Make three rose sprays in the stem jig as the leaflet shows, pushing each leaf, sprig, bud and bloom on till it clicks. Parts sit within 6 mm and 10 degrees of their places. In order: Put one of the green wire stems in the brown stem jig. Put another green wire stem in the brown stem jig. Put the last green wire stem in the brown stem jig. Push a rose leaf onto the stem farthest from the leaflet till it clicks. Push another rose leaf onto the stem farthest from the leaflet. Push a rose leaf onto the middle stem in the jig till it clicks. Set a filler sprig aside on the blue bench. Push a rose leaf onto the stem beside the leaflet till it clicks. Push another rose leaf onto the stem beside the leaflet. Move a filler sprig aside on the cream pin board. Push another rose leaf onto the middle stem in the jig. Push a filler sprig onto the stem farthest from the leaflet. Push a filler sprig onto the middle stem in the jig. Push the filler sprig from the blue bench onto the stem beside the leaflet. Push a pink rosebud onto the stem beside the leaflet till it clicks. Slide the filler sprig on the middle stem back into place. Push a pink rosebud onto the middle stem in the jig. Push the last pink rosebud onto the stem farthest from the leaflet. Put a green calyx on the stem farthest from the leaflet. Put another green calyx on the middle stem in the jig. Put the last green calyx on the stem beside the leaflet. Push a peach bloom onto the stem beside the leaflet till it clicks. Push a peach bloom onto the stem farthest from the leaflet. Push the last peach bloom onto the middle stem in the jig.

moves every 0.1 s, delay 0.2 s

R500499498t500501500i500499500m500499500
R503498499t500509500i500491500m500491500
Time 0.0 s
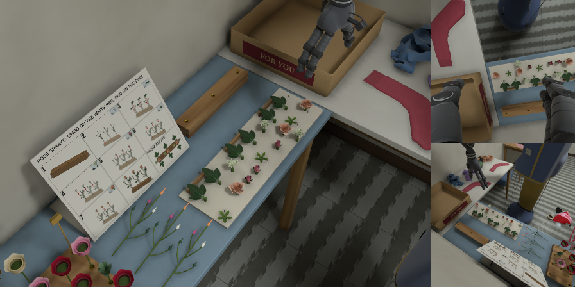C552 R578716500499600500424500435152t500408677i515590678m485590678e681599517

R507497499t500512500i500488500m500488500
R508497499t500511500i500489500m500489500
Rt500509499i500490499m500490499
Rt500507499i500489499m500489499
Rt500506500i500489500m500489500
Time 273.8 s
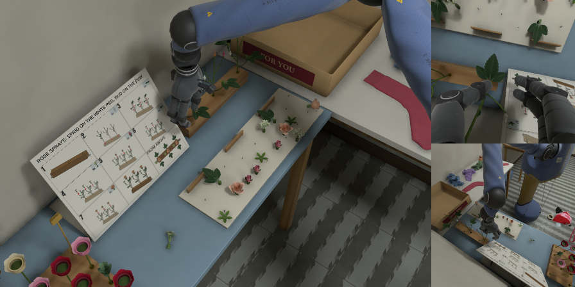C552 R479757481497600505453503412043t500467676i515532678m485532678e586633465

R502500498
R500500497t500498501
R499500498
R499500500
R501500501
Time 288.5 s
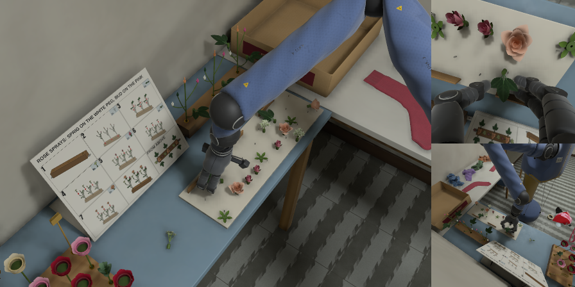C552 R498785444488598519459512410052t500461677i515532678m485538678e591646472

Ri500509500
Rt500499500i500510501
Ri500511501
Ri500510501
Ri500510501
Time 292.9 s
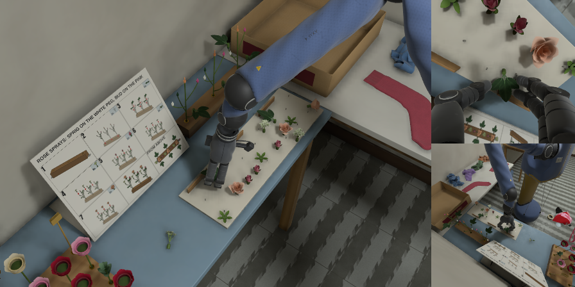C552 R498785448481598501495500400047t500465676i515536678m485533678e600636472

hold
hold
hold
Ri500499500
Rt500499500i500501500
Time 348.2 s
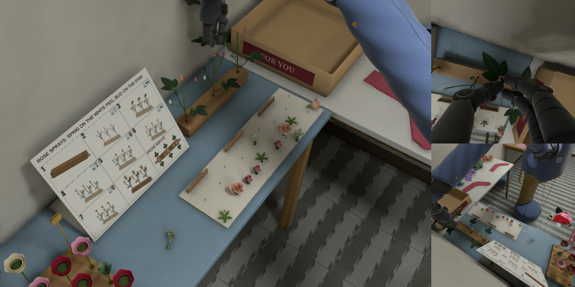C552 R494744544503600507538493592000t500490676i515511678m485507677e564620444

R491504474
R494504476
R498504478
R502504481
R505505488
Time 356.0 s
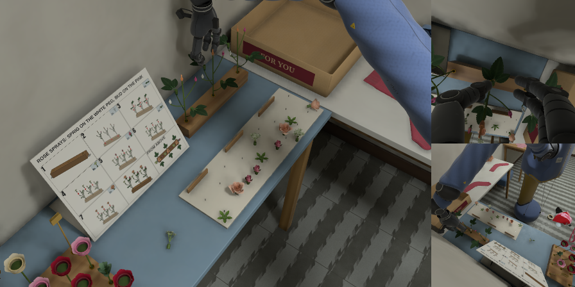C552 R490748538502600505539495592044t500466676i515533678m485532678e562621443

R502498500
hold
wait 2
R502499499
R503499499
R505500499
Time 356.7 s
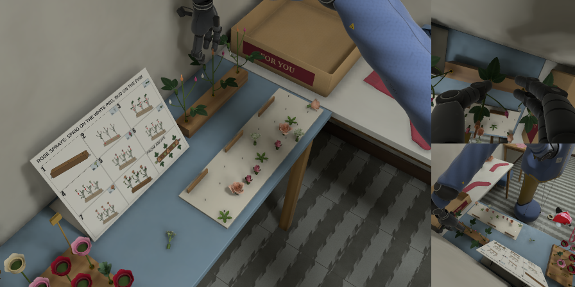C552 R490748539502600505539495592044t500466676i515533678m485533678e563621443

R505501499
R504502500
R503501500
R502501499t500499500
hold
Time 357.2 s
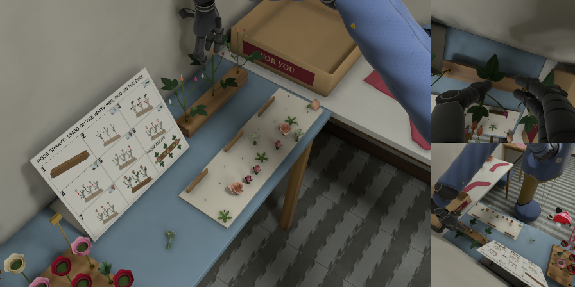C552 R492750539502600505539495592044t500467676i515533678m485533678e563621444

R501500499
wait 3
Rt500499501
hold
R502501499
hold
hold
Rt500498501
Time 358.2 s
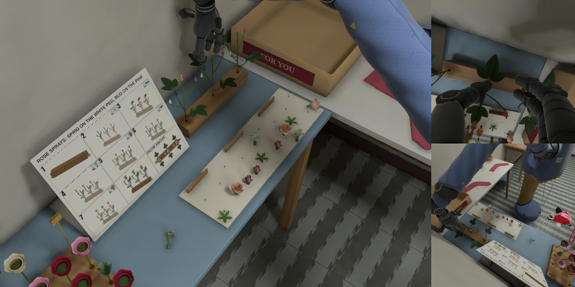C552 R492750539502600505539495592043t500467677i515533678m485533678e563622444

hold
hold
R501501499
R500501499
R501501500t500498500
R503501500
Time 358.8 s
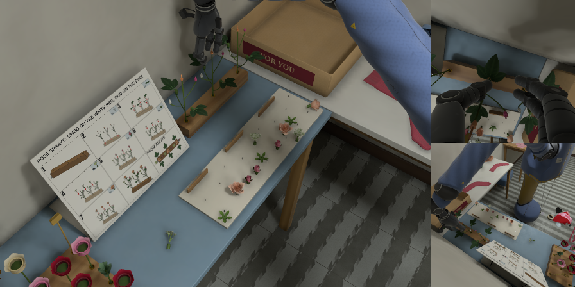C552 R491750539502600504539495592044t500466677i515533678m485533678e563622444

R504501500t500498500
R504500498
R503500497
R501500497
hold
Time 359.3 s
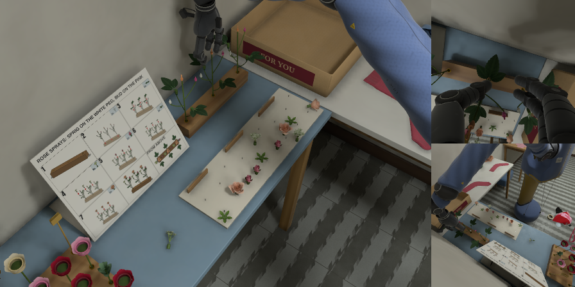C552 R492750539502600505539495592045t500466676i515533678m485533678e563622444

R501499500
R502497500
R502494499
R501493498
R501493498t500501500
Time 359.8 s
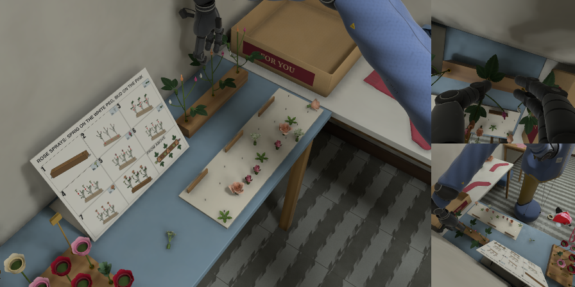C552 R492750539502600505539495592045t500465677i515533678m485533678e563621444

R501495499
hold
Rt500501500
hold
hold
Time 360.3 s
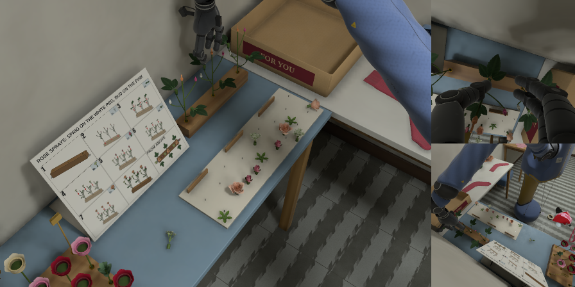C552 R492748539502600505539495592044t500466677i515533678m485533678e563621444

R501499499
R501500499
R501502499
R501503500
R501502500
R501501499
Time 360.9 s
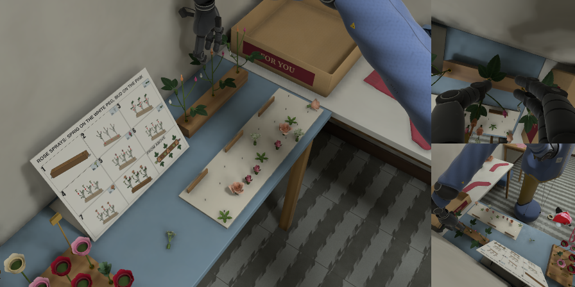C552 R491749539502600505539495592044t500466677i515533678m485533678e563621444

hold
hold
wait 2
R501500499
hold
R502500499
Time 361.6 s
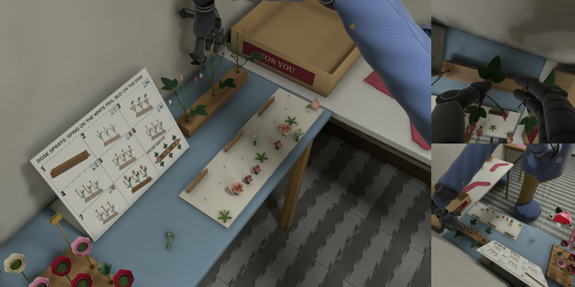C552 R491750539502600505539495592044t500466677i515533678m485533678e563622444

hold
hold
Rt500499500
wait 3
R501500499
hold
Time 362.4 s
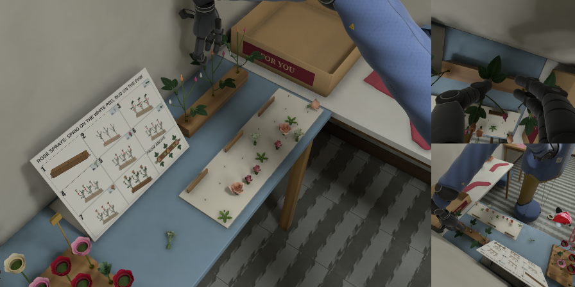C552 R491751539502600505539495592044t500467676i515533678m485533678e563622444

hold
R502500499
hold
Rt500498501
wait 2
R501500498
R500500498
R501500500
R503500502
R505500501
R505500498
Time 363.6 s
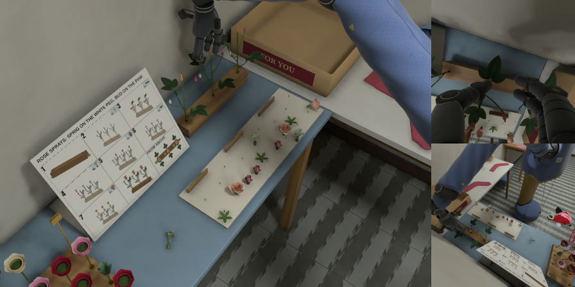C552 R491751539502600505539495592044t500466677i515532678m485533678e563623445

R503500496
R501500496
R500500498t500498500
R500499500
R501497500
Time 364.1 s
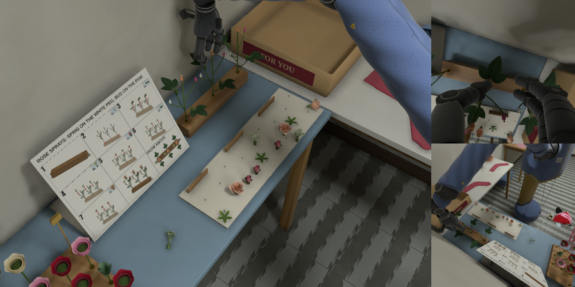C552 R491750539502600505539495592044t500466677i515533678m485533678e563622444

R502494500
R502491499
R501490498t500501500
R501493498
hold
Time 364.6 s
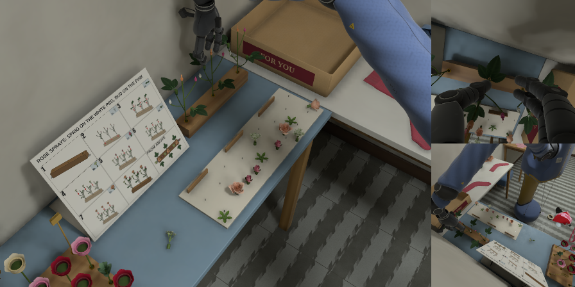C552 R491748539502600505539495592046t500465677i515533678m485533678e563621444

Rt500501500
hold
hold
hold
R499493500t500501500i500499500m500499500
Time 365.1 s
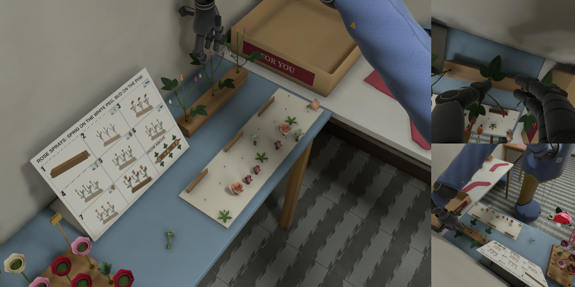C552 R491748539502600505539495592044t500466677i515533678m485533678e563621443

R497488502
R494479503500501500500
R494471501500502500500
R499462493500506499500
R508459483500510498500
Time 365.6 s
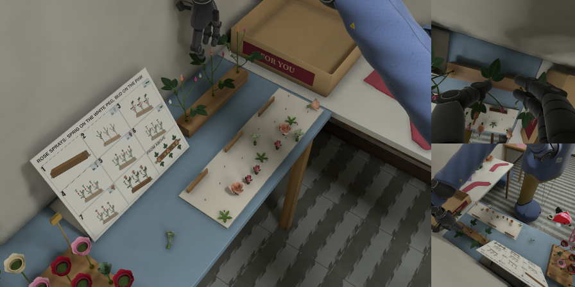C552 R489741540502600505540495591043t500467677i515532678m485532678e563620442

R515460474499512497500
R519467468499512497500
R522480463499512497500
R523493461498512496500
R523508461498512496500e508489495
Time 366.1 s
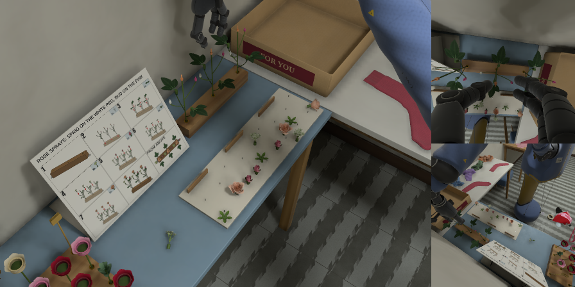C552 R498723525507600503559493581043t500467677i515532678m485532678e569602432

R523520462498512497500
R523530464498512497500
R522534465498513496500
R520537467498513497500
R518538469498513497500
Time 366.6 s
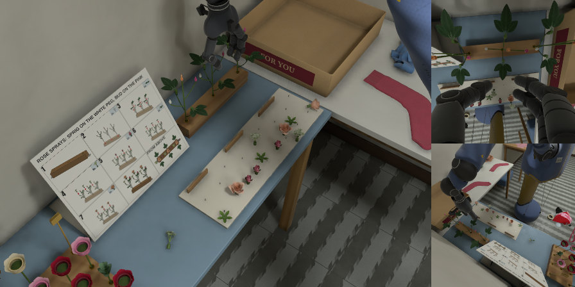C552 R508735508512599499574492567043t500467677i515532678m485532678e575595431

R519539470498512497500
R518540471498510498500
R519539470498507499500
R519537470
R519534469500501500500
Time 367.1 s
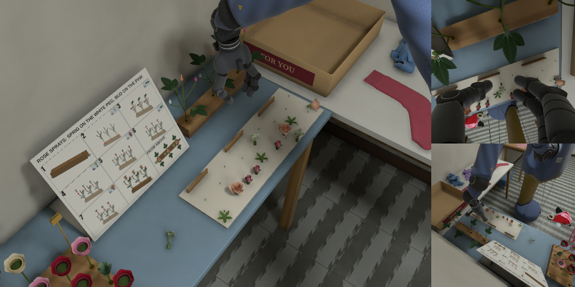C552 R518756493516599493585490552042t500467677i515532678m485532678e579599438

R518531470
R515523475
R511515483
R506506491
hold
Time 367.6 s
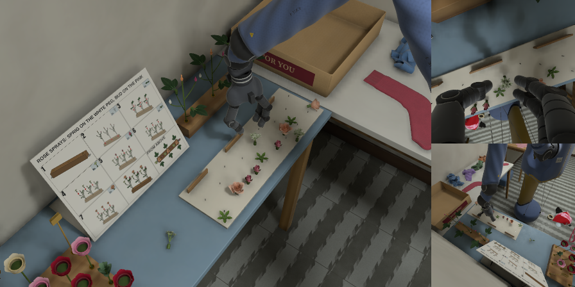C552 R526772479516598493585490551042t500467677i515532678m485532678e581602441

hold
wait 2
R505500498
R508503497
R510511496
R510518496
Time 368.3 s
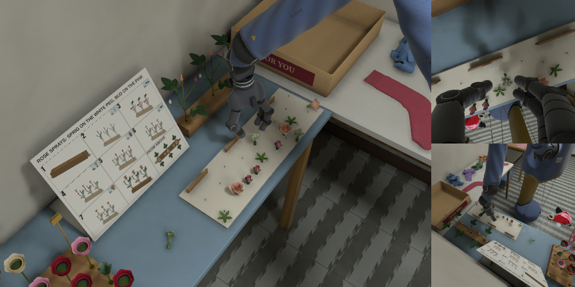C552 R527772478516598493585490551042t500467677i515532678m485532678e581602442

R507522497
R504521499
R502516499
R501511499
R502507499
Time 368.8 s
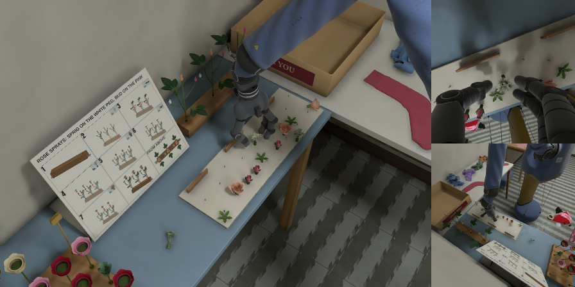C552 R530783478516598493585490551042t500467677i515532678m485532678e579608446

R502504499
hold
hold
hold
hold
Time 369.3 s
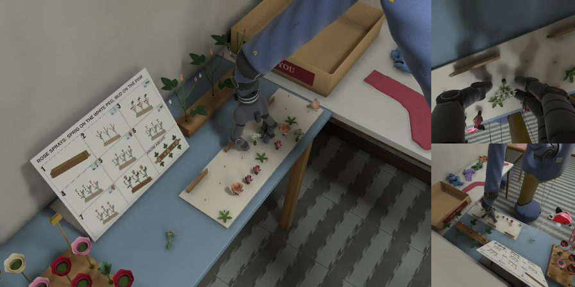C552 R530786477516599493585490551042t500467676i515532678m485532678e579610447

hold
R501499500
hold
R501500499
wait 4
R502499499t500504500i500494500m500495500
R503498499
Rt500505500m500495500
Rt500504500i500494500m500495500
Rt500504500i500494500m500495500
Rt500504500i500494500m500495500
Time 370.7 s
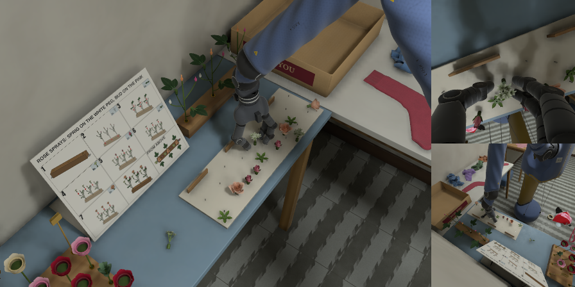C552 R530786477516598493585490551031t500472676i515525678m485526678e579610447

Rt500504500i500494500m500495500
Rt500504500i500494500m500495500
Rt500504500i500494500m500495500
Rt500504500i500494500m500495500
Rt500504500i500494500m500495500
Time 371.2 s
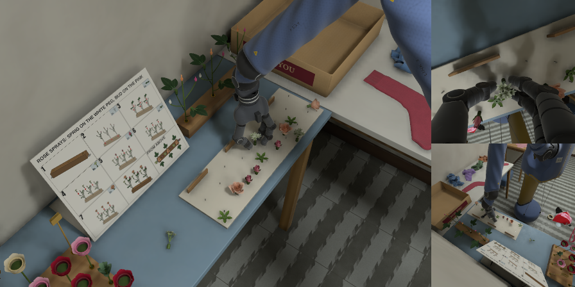C552 R530786477516598493585490551019t500477676i515517678m485520678e579610447

Rt500504500i500494499m500495500
Rt500504500i500494499m500495500
Rt500504500i500495500m500495500
Rt500504500i500499500m500495500
Rt500504500i500501500m500495500
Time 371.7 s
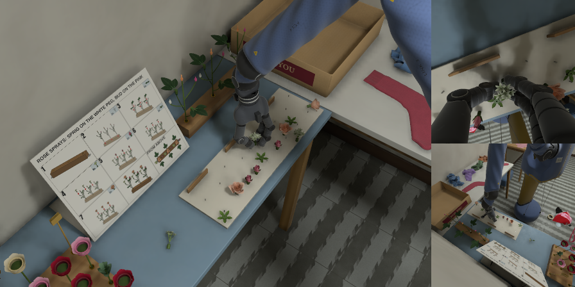C552 R530786477516598493585490551004t500484676i515509678m485512678e579610447

Rt500504500
Rt500505500
Rt500505500
Rt500501499i500496499m500498499
Ri500495498
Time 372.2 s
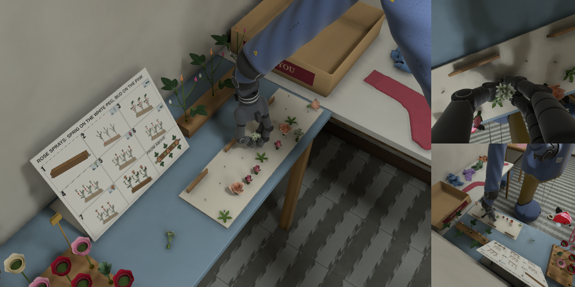C552 R530786477516598493585490551000t500489677i515511678m485507678e579610447

Rt500502499i500494498m500496499
hold
R501496499t500503499i500497499
R501492499m500499500
R501489499
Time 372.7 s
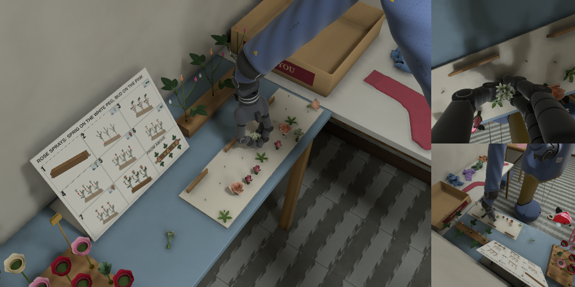C552 R530786477516598493585490551000t500489677i515509678m485505678e579610447

R501486499
R501485500
R501486500
R501490500
R501494499
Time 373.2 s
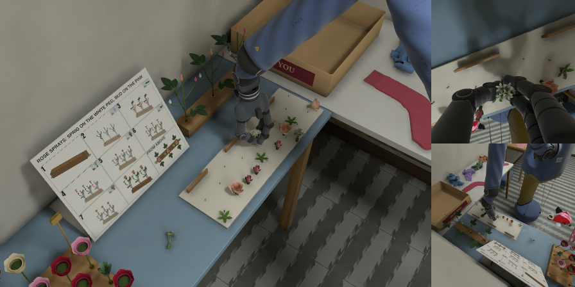C552 R530780477516599493585490551000t500489676i515509678m485505678e581606444

R501497499
hold
hold
hold
R504490503500504500500
R507481508500507500500
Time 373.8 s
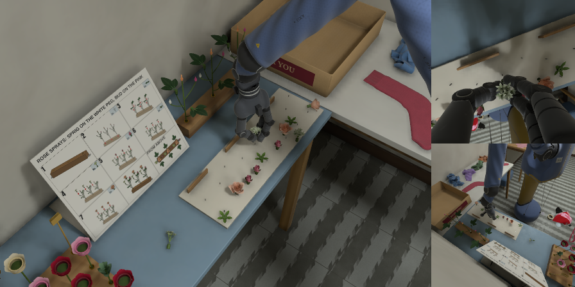C552 R530779477516598493585490551000t500489676i515509678m485505678e581605444

R509468515501511500500
R510460521501515499500
R507455526501516499500
R504455529501516499500
R498457532501516499500
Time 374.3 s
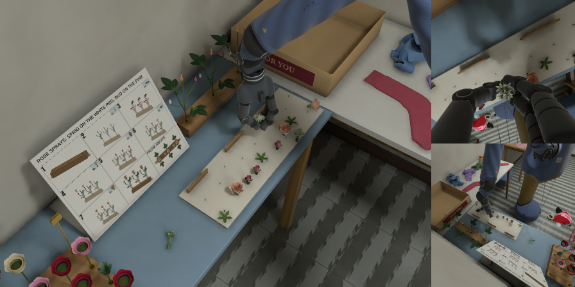C552 R533765485515598491593489534000t500489676i515509678m485505678e591597443

R493460535500517499500m500498499
R490464539500516498500
R486469541501516498500
R482474542501517498500
R480480543501517499500
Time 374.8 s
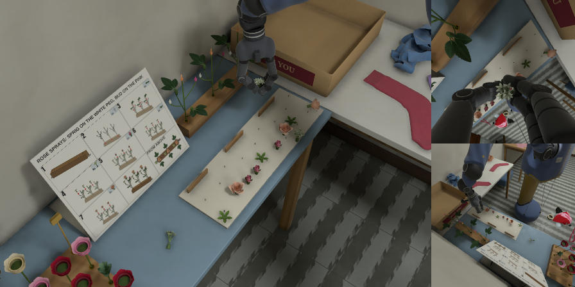C552 R530744503513598488599487505000t500489676i515509678m485505678e593597444

R477487544501517499500
R476493544501517499500
R474500543501516499500
R475504542501515499500
R480506532501512499500
